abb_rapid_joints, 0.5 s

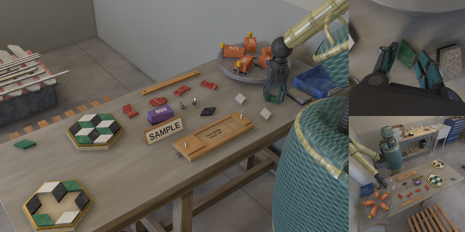R joints 160 25 6 131 -44 -39 68, 543 -280 26, 0 0 -100, -56 -83 1, 54. Torso joints 484. Base. Camera -398 889 1039, 65 -45 -62, -57 -82 0
MoveAbsJ [160.3,25.3,6.4,130.9,-44.0,-39.4,68.3], vmax, fine, tool0;
g_MoveTo 53.9;
Set_torso [483.7];
Set_base [0.0,0.0,0.0];

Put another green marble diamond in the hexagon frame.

MoveAbsJ [160.3,25.2,6.4,131.0,-44.0,-39.2,68.4], vmax, fine, tool0;
g_MoveTo 36.9;
